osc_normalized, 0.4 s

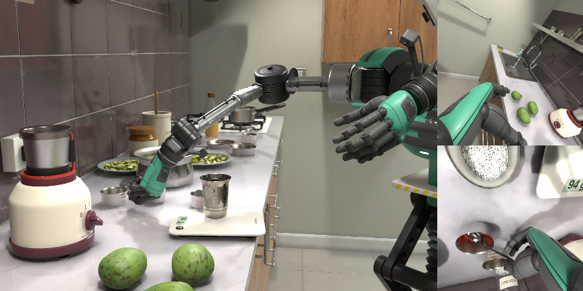R 558 -587 956, 35 -89 -30, 28 41 -87, 12, tips 15 34 124, 24 61 125, 6 61 125, -10 40 66, -21 39 60. L 441 7 1176, 55 -71 -44, -74 -66 15, 96, tips 15 12 123, 21 -106 124, 4 -106 125, -13 -107 122, -28 -104 102. Camera 1128 585 1318, -58 -80 -19, -81 59 0

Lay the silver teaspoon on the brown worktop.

[0.000, 0.000, 0.000, 0.000, 0.000, 0.000, 1.00, 0.002, 0.033, 0.001, 0.000, -0.045, 0.001, 0.000, -0.049, 0.003, 0.000, 0.000, 0.000, 0.000, 0.000, 0.000, 0.000, 0.000, 0.000, 0.000, 0.000, 0.000, -1.00, 0.000, 0.000, 0.000, 0.000, 0.000, 0.000, 0.000, 0.000, 0.000, 0.000, 0.000, 0.000, 0.000, 0.000, 0.000]
